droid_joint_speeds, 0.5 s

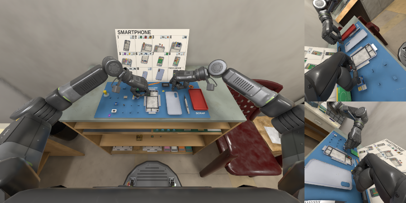R joints 65 49 -64 93 112 -51 -48, 506 -119 66, 9 33 -94, 24 91 34, 0, tips 21 45 80, 17 48 125, 6 44 75, -10 40 66, -23 39 60. L joints 66 34 -62 96 85 -70 -34, 477 59 41, 9 1 -100, -8 100 1, 0, tips 17 -37 106, 19 -54 108, 7 -43 67, -10 -41 60, -21 -40 54. Torso joints 291. Base. Head 0 50. Camera 90 -1 494, 61 0 -79, 0 -100 0

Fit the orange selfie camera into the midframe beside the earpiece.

[0.00, 0.00, 0.00, 0.01, 0.00, 0.00, 0.00, 1.00, 0.000, 0.000, 0.000, 0.000, 0.000, 0.000, 0.000, 0.000, 0.000, 0.000, 0.000, 0.000, 0.000, 0.000, 0.000, 0.13, -0.46, -0.12, -0.47, -0.30, 0.10, -0.08, 1.00, 0.000, 0.000, 0.000, 0.000, 0.000, 0.000, 0.000, 0.000, 0.000, 0.000, 0.000, 0.000, 0.000, 0.000, 0.000, 0.000, 0.000, 0.000, 0.000, 0.00, 0.00]
